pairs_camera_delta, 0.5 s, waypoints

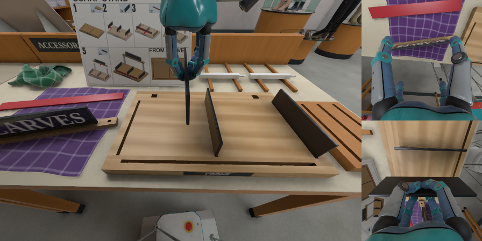R 11 -96 243, 1 67 74, -70 54 -47, 4, tips 0 -8 123, 9 0 122, 0 10 123, -10 0 123. L -366 -143 156, 0 68 73, 64 -56 52, 126, tips 0 73 123, 73 0 123, 0 -73 123, -73 0 123. Base. Head -5 47. Camera 268, 0 -68 -73

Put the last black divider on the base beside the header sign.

R: position x=-102 y=+19 z=+4 rotation rx=+0.0 ry=-0.1 rz=+0.7 grip=-4 thumb thumb_x=-1 thumb_y=+29 thumb_z=-24 index index_x=-37 index_y=+1 index_z=-39 middle middle_x=-2 middle_y=-41 middle_z=-43 ring ring_x=+40 ring_y=+1 ring_z=-42 | L: position x=-37 y=+3 z=+78 rotation rx=+0.1 ry=-0.8 rz=-0.8 grip=-32 thumb thumb_x=+0 thumb_y=-17 thumb_z=+0 index index_x=-22 index_y=+0 index_z=+0 middle middle_x=+0 middle_y=+22 middle_z=+0 ring ring_x=+22 ring_y=+0 ring_z=+0 | base forward=+0 left=+0 turn_left=+0.0
